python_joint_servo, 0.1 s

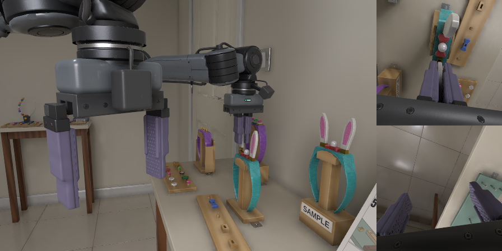R joints 27 -14 -25 68 -1 -99 30, 532 25 259, 0 0 -100, 0 100 0, 94. L joints 5 14 14 87 63 -103 72, 390 483 202, 0 0 -100, -50 -87 0, 10. Torso joints 636. Base. Camera 775 -108 366, -70 69 -18, 71 71 0
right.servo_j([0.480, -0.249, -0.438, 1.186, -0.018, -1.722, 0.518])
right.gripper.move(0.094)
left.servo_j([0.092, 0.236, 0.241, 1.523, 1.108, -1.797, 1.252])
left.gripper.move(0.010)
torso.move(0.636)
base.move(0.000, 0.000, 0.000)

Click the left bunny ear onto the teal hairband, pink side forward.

left.servo_j([0.099, 0.217, 0.258, 1.507, 1.106, -1.771, 1.238])
left.gripper.move(0.000)
